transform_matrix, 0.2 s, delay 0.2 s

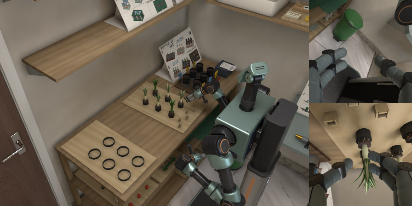R 508 -240 111, 68 3 -73, 2 100 5, 24, tips 0 -21 146, 12 20 147, -12 20 147. L 207 52 14, -8 -84 -53, -73 -31 60, 44, tips 0 31 145, 12 -30 147, -12 -30 147. Base. Camera -242 1081 1409, 46 -58 -67, -78 -62 0
right matrix: -0.734 0.016 0.679 0.508 0.047 0.999 0.027 -0.240 -0.678 0.052 -0.733 0.111; gripper: 0.024; thumb: 0.000 -0.021 0.146; index: 0.012 0.020 0.147; middle: -0.012 0.020 0.147
left matrix: 0.675 -0.734 -0.077 0.207 -0.436 -0.313 -0.844 0.052 0.595 0.603 -0.531 0.014; gripper: 0.044; thumb: 0.000 0.031 0.145; index: 0.012 -0.030 0.147; middle: -0.012 -0.030 0.147
base: 0.000 0.000 0.000

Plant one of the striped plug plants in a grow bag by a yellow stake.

right matrix: -0.740 -0.057 0.670 0.515 -0.039 0.998 0.042 -0.232 -0.672 0.005 -0.741 0.115; index: 0.012 0.020 0.146; middle: -0.012 0.020 0.146
left matrix: 0.674 -0.734 -0.077 0.207 -0.437 -0.314 -0.843 0.051 0.595 0.602 -0.532 0.014; gripper: 0.045; thumb: 0.000 0.031 0.146; index: 0.012 -0.031 0.147; middle: -0.012 -0.031 0.147
